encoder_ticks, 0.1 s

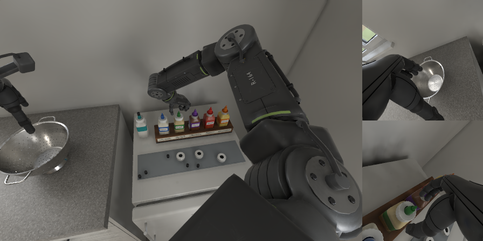R joints 105 44 -138 85 80 -81 142, 523 -405 175, 1 2 -100, -19 -98 -2, 54, tips 14 6 104, 20 73 105, 5 73 105, -8 33 54, -18 33 49. L joints 135 23 -116 107 -89 67 -98, 511 32 447, 0 0 -100, -100 0 0, 81, tips 13 10 103, 18 -89 104, 3 -90 105, -11 -90 102, -24 -88 86. Torso joints 869. Base. Head -42 47. Camera 115 -54 689, 51 -45 -73, -67 -75 0
3240,2553,480,3017,2961,1127,3668,54,14,6,104,20,73,105,5,73,105,-8,33,54,-18,33,49,3585,2308,733,3260,1035,2805,931,81,13,10,103,18,-89,104,3,-90,105,-11,-90,102,-24,-88,86,869,0,0,2048,1574,2582

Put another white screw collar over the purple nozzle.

3320,2601,414,3197,2820,1181,3605,55,14,6,104,20,73,105,5,73,105,-8,34,54,-17,33,49,3584,2308,732,3262,1033,2804,934,81,13,10,103,18,-89,104,3,-90,105,-11,-90,102,-24,-88,86,871,0,0,2048,1575,2581
